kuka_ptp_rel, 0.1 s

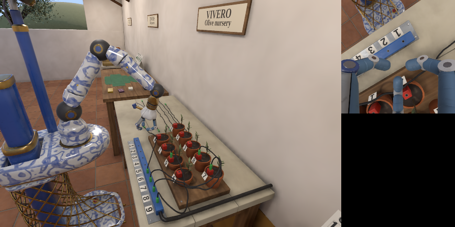R joints -7 28 -31 108 20 68 -55, 411 -83 139, -26 19 -95, 91 38 -17, 30, tips 0 -23 133, 20 11 133, -20 11 132. Torso joints 523. Base. Camera 143 -928 680, 41 79 -45, 89 -45 3

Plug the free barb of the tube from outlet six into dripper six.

PTP_REL {A1 -2.97, A2 -1.48, A3 1.93, A4 1.39, A5 -3.08, A6 -3.59, A7 -2.64}
GRIP(30.4)
